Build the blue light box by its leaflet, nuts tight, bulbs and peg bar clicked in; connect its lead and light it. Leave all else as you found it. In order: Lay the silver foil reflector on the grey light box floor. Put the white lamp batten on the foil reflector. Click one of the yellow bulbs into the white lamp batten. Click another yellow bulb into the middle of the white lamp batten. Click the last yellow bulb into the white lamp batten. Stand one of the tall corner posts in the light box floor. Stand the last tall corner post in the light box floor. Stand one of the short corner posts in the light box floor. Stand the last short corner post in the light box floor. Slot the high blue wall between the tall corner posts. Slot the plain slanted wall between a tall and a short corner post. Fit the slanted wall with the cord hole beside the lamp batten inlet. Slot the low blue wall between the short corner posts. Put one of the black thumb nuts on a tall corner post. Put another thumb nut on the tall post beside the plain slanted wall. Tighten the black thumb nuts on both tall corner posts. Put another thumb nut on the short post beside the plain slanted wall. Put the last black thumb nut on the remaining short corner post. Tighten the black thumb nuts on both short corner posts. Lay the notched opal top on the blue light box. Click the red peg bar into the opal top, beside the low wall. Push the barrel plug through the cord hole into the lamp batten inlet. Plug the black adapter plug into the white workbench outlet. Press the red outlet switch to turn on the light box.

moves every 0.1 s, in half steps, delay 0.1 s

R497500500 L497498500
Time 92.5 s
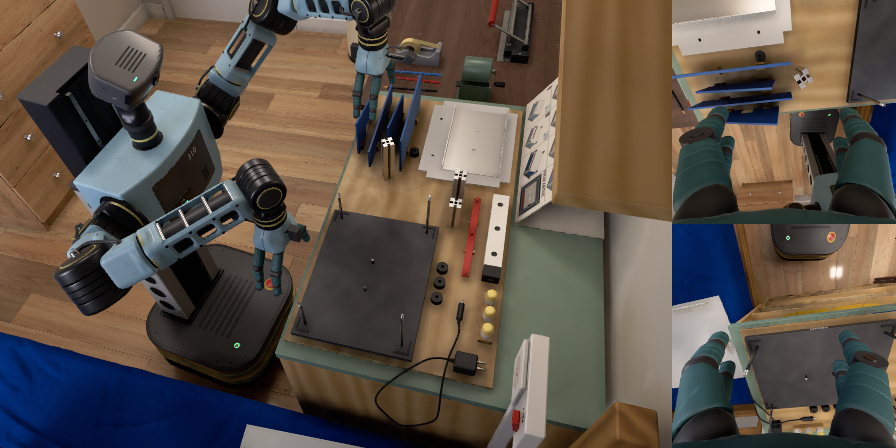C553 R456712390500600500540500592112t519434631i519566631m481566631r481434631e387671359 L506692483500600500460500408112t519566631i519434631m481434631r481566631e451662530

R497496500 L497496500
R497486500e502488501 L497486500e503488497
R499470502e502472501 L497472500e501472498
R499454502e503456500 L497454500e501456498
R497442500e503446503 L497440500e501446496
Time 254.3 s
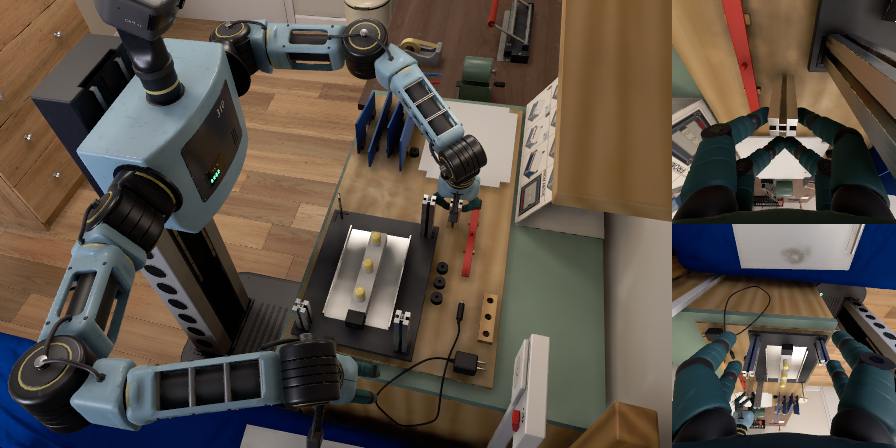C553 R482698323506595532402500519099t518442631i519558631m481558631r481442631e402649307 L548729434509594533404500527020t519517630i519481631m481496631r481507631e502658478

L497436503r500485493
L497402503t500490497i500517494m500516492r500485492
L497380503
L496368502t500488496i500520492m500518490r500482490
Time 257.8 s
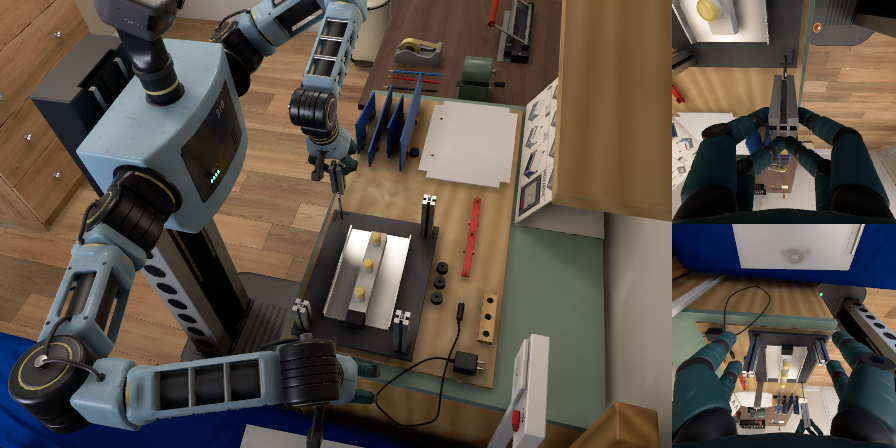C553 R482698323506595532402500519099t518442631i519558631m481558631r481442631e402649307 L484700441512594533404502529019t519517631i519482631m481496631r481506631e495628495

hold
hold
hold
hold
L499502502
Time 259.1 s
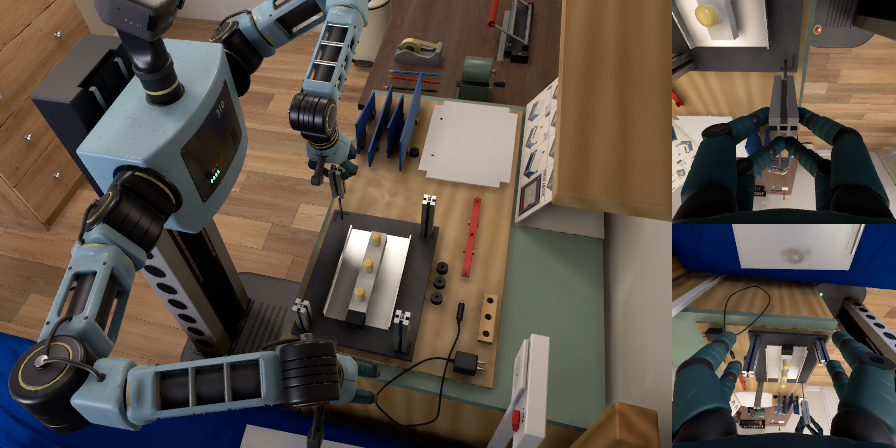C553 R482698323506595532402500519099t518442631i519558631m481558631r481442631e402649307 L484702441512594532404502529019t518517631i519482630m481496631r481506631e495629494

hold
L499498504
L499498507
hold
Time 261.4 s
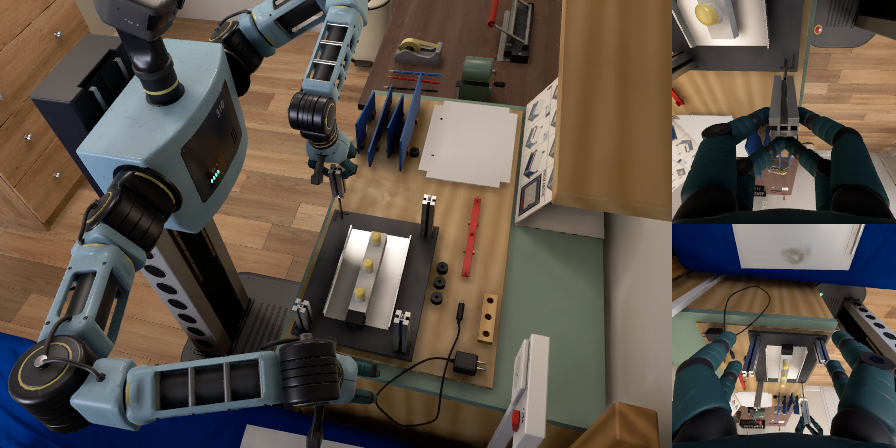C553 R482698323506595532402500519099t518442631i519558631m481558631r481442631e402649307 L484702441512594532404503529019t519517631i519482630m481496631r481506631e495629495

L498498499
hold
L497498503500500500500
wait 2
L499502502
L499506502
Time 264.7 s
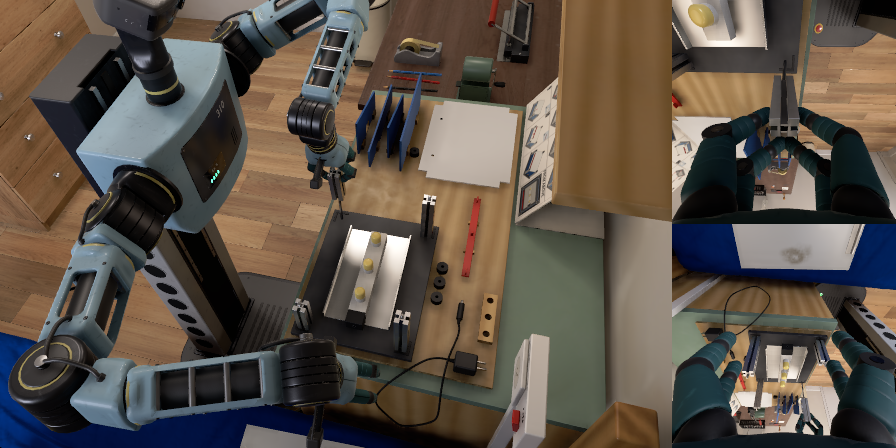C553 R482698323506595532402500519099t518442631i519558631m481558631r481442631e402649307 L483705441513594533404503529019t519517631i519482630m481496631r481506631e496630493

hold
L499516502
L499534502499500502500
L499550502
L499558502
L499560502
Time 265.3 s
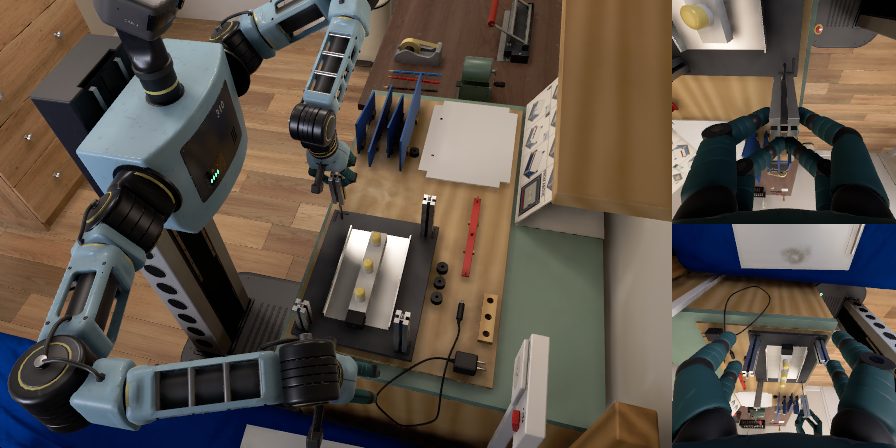C553 R482698323506595532402500519099t518442631i519558631m481558631r481442631e402649307 L483709441512594532404502529019t519517631i519482630m481496631r481506631e497632492

L499560502
L499554502
L500548500e507518485
L500532500
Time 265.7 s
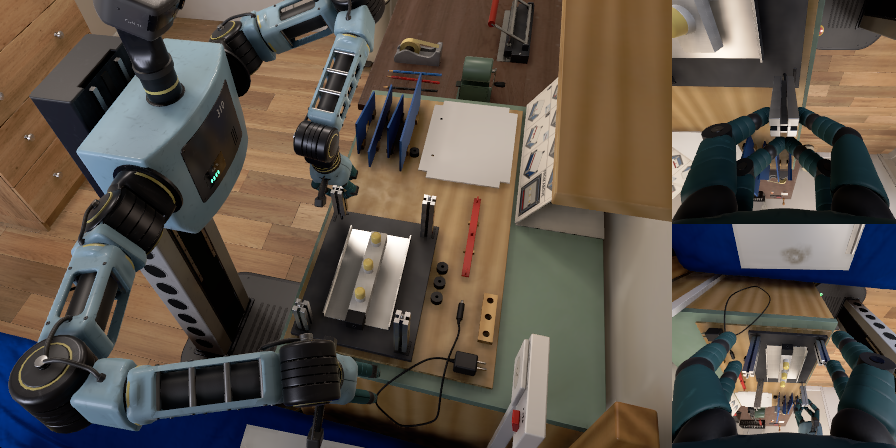C553 R482698323506595532402500519099t518442631i519558631m481558631r481442631e402649307 L484719441512594533404502529019t519517631i519482630m481496631r481506631e499637489

hold
hold
hold
hold
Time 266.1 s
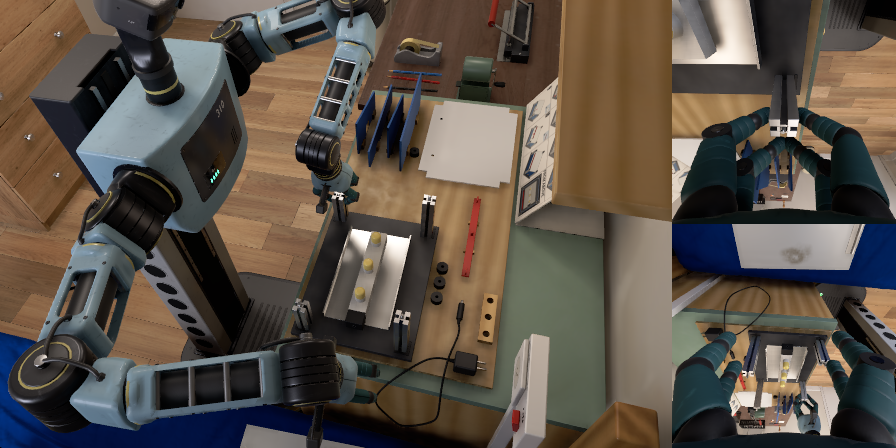C553 R482698323506595532402500519099t518442631i519558631m481558631r481442631e402649307 L484723441512594532404502529019t518517631i519482630m481496631r481506631e499638488

L497500500
L497504500
L497508500
L497510500
L497510500
L497510500
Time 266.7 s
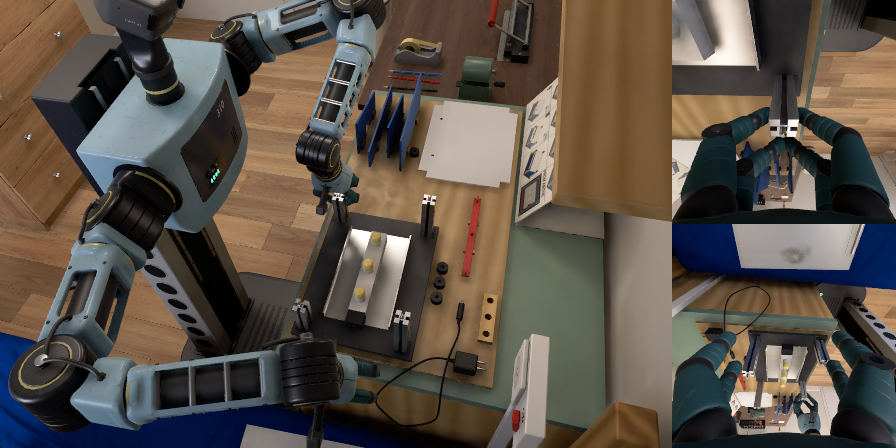C553 R482698323506595532402500519099t518442631i519558631m481558631r481442631e402649307 L484725441512594532404502529019t518517631i519482630m481496631r481506631e500639487

hold
L499498502
hold
hold
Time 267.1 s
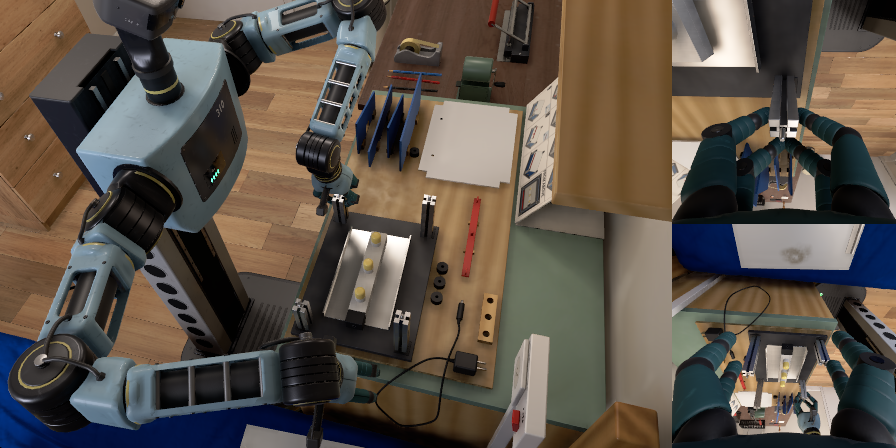C553 R482698323506595532402500519099t518442631i519558631m481558631r481442631e402649307 L484725441512594532404502529019t518517631i519482630m481496631r481506631e500639487

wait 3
L497500500t500487495i500522491m500520488r500480489
Lt500494498i500509497m500509496r500491496
Lt500501500i500499500m500499500r500501500
Lt500503500i500497500m500497500r500503500
Lt500505500i500496500m500496500r500504500
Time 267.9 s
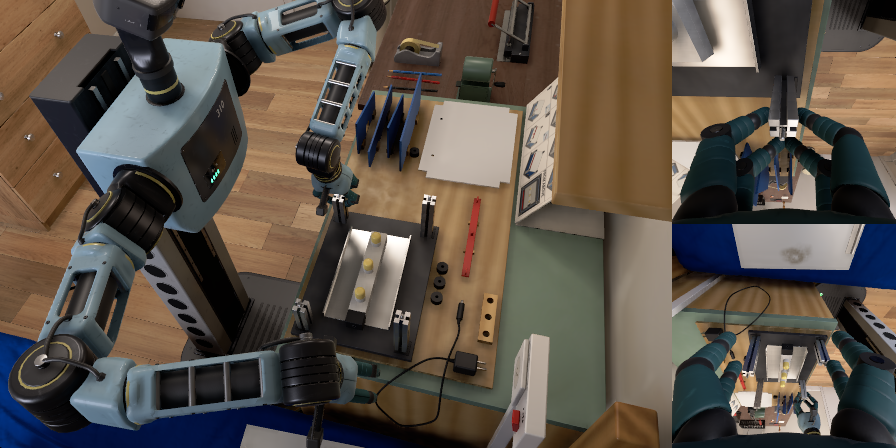C553 R482698323506595532402500519099t518442631i519558631m481558631r481442631e402649307 L483725440512594532404502529023t518519631i519480631m481494631r481509631e500639487

Lt500513500i500488500m500479500r500518500
Lt500510500i500488500
Lt500503500i500494500
Li500501500
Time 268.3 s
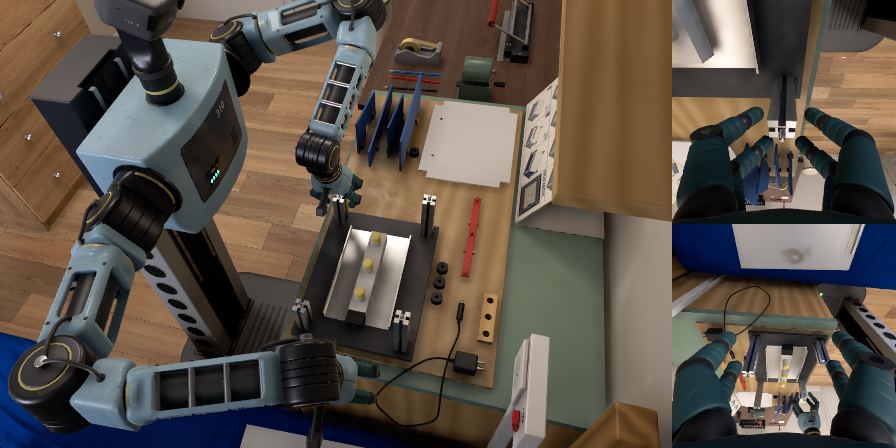C553 R482698323506595532402500519099t518442631i519558631m481558631r481442631e402649307 L483725440512594532404502529044t518530631i519470631m481477631r481523631e500639487

Li500504500
hold
Lr500501500
hold
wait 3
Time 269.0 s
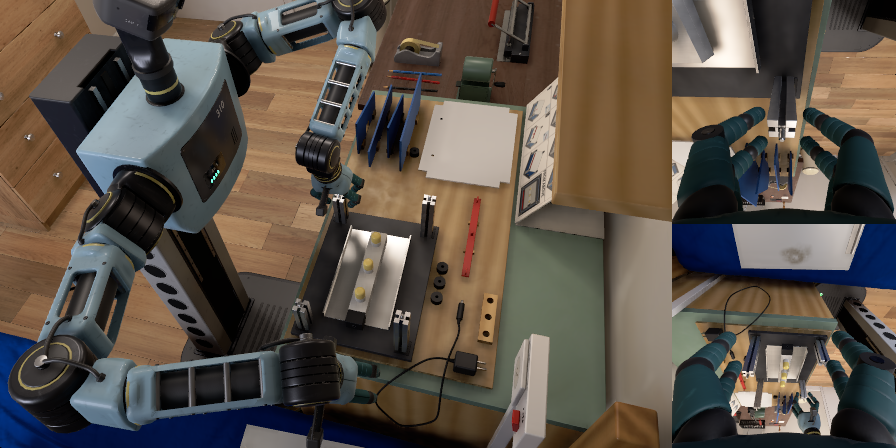C553 R482698323506595532402500519099t518442631i519558631m481558631r481442631e402649307 L484725440512594532404502529039t518527631i519473631m481473631r481527631e500639487

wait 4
L500500503
hold
hold
hold
L499472502t500490500i500509500m500510500r500490500
L503444505499500502500t500497499i500504499m500504499r500496499
L520424526495500503500t500492498i500513497m500513497r500487497
L539422550489498504500t500495500i500504500m500505500r500495500
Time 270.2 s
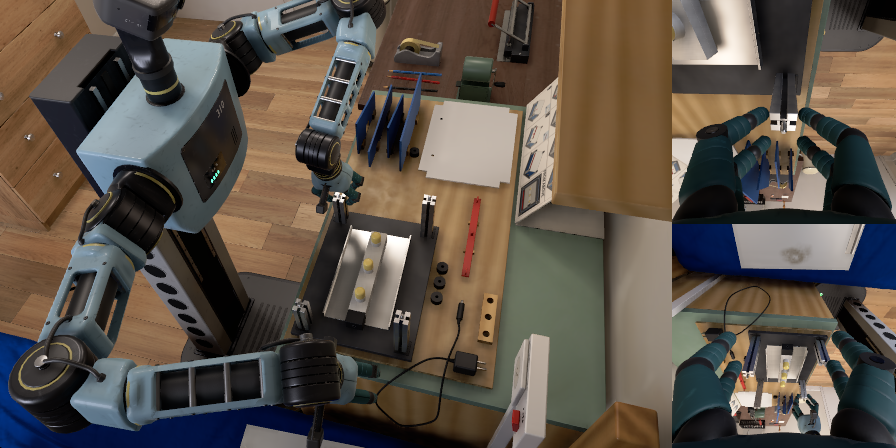C553 R482698323506595532402500519099t518442631i519558631m481558631r481442631e402649307 L484722440512594532404502529028t518522631i519478631m481478631r481522631e499638489

L562438576485498506500t500497501i500503501
L576456593482500506500t500497501i500501501m500500501r500499501
L584470602480500509500t500495499i500508498m500508498r500492498
L586476604478500508500t500498500i500501500m500501500r500499500e433534652
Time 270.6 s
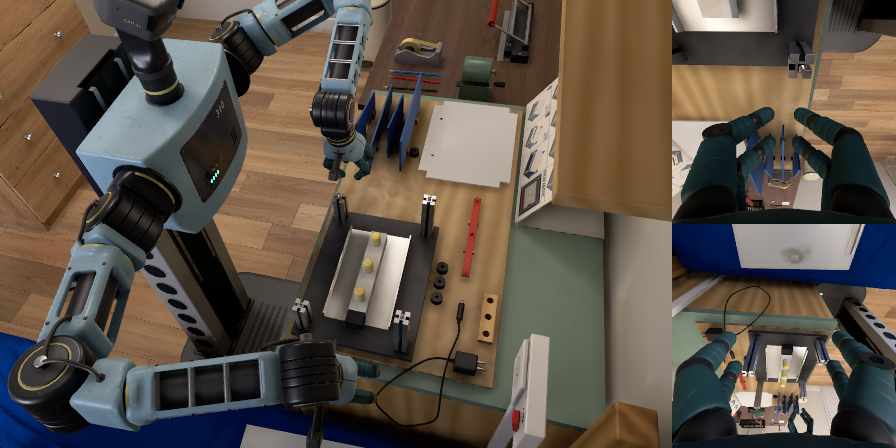C553 R482698323506595532402500519099t518442631i519558631m481558631r481442631e402649307 L492711450509597524404501529019t518518631i519482631m481483631r481517631e495635510

L586478604477500509500e427538631
L586478604477500507500m500497501
L584478602479500506500i500499501
L583480601482498506500
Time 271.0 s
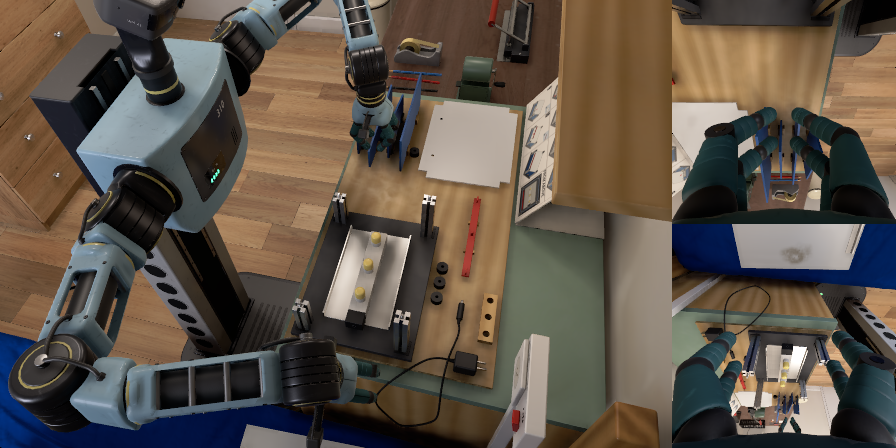C553 R482698323506595532402500519099t518442631i519558631m481558631r481442631e402649307 L507707466503599511404500529015t518515631i519484630m481485631r481515631e483642533

L574484589486498504500
L562490576489500504500
L541504551
L523516529
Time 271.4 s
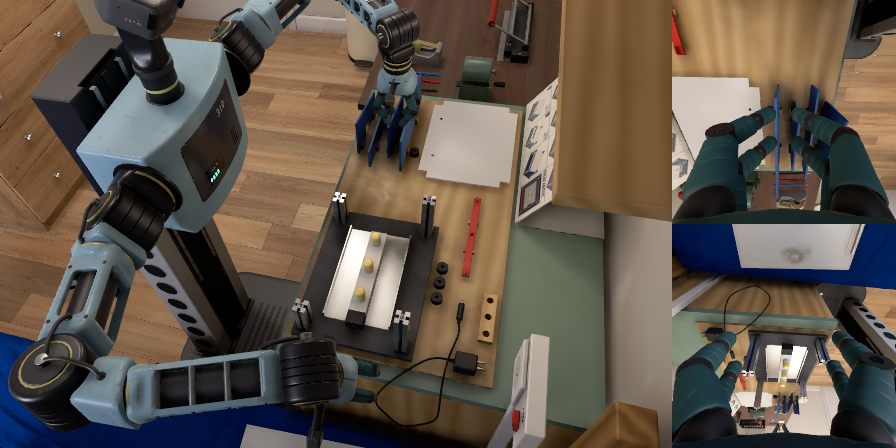C553 R482698323506595532402500519099t518442631i519558631m481558631r481442631e402649307 L520704481500600501404500528015t518515631i519484631m481484631r481515631e475648543

L510518513
L503514505
hold
hold
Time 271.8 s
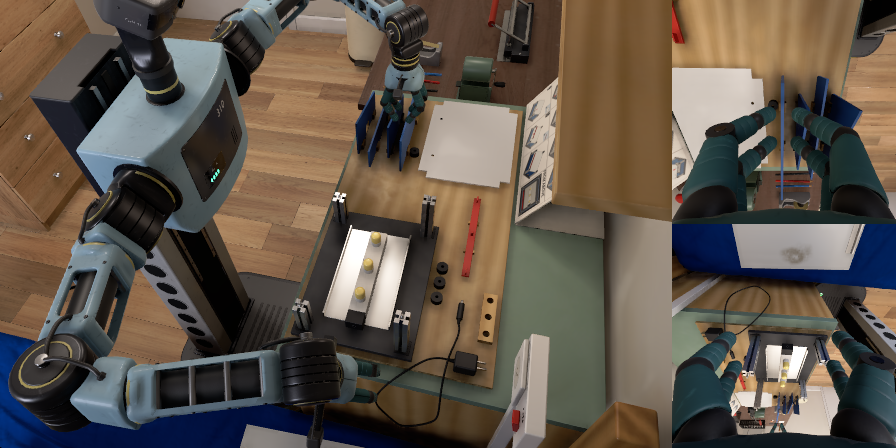C553 R482698323506595532402500519099t518442631i519558631m481558631r481442631e402649307 L523706484499600500404499528015t518515631i519484631m481484631r481515631e474649544

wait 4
L497498500
hold
hold
L506508528
L514516558
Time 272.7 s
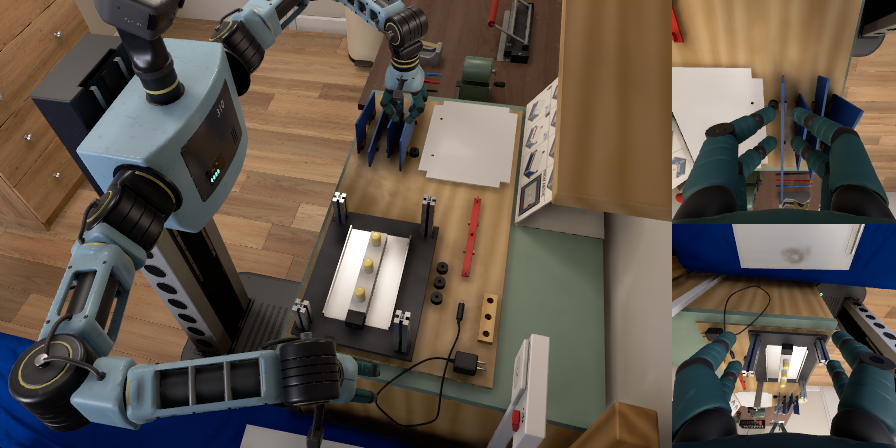C553 R482698323506595532402500519099t518442631i519558631m481558631r481442631e402649307 L523707484500600500404500528015t518515631i519484631m481484631r481515631e474650544

L524526587
L529532601
L527542594501500498500
L522550577
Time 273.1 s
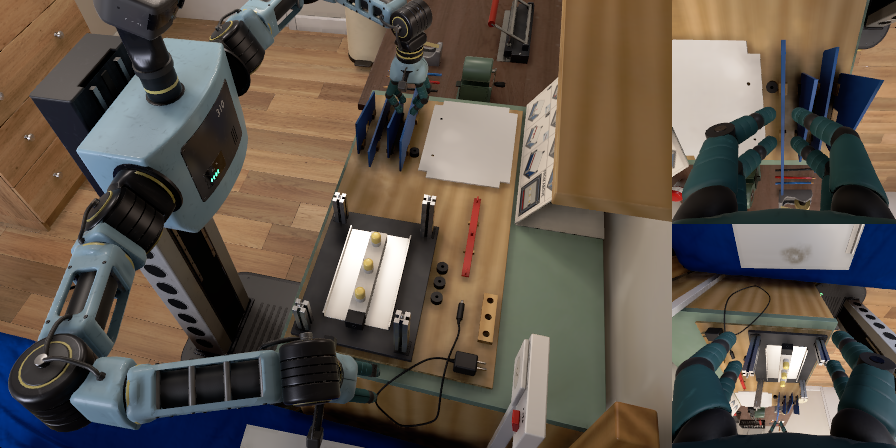C553 R482697323506595532402500519099t518442631i519558631m481558631r481442631e402649307 L527711498499600499404500528015t518515631i519484631m481484631r481515631e469653547

L512554549
L505550525
L501534508
hold
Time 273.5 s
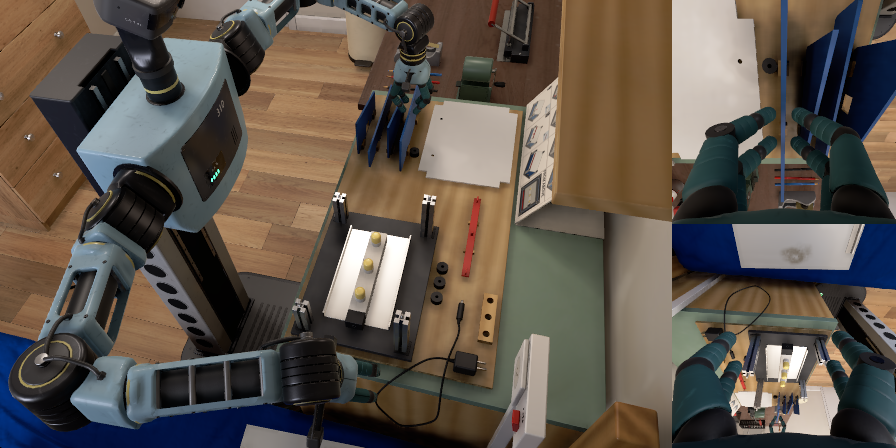C553 R482698323506595532402500519099t518442631i519558631m481558631r481442631e402649307 L529720506500600500404500528015t518515631i519484631m481484631r481515631e467656549

hold
hold
hold
Lt500495500i500505500m500505500r500496500
hold
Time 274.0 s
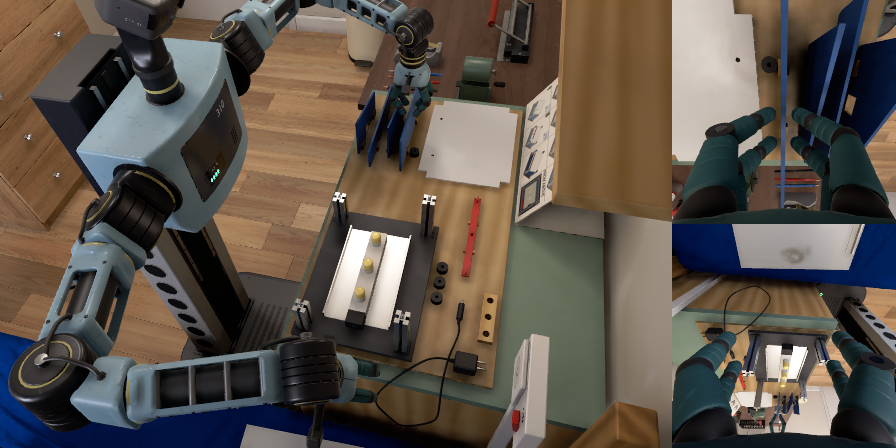C553 R482698323506595532402500519099t518442631i519558631m481558631r481442631e402649307 L530721506500600500404500528013t518514631i519485631m481485631r481515631e467657549

Lt500495500i500505500r500496500
L497500500t500495500i500505500m500505500r500496500
Lt500495500i500505500m500505500r500496500
Lt500499500i500505500m500505500r500496500
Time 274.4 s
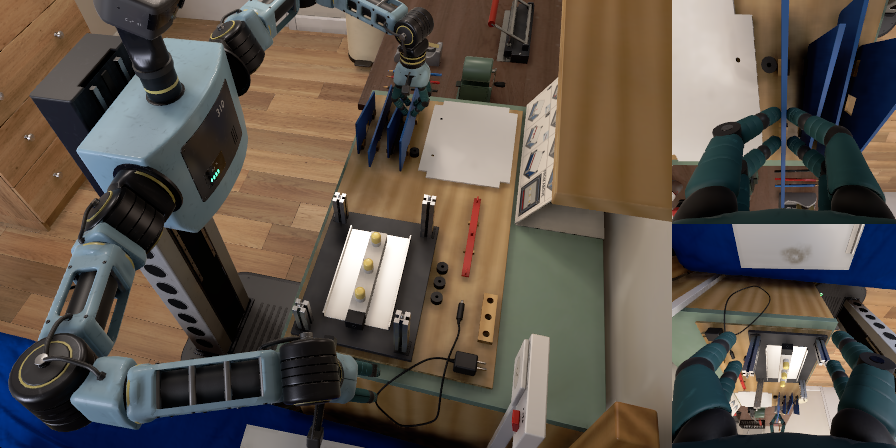C553 R482698323506595532402500519099t518442631i519558631m481558631r481442631e402649307 L529721506500600500404500528003t518509631i519490631m481490631r481510631e467657549

Li500500499m500499500r500496501
Lt500493497i500509496m500509496r500493497
Lt500482491i500524486m500524486r500477487
Lt500474484i500537474m500537474r500466474
Lt500473481i500539469m500539469r500464470
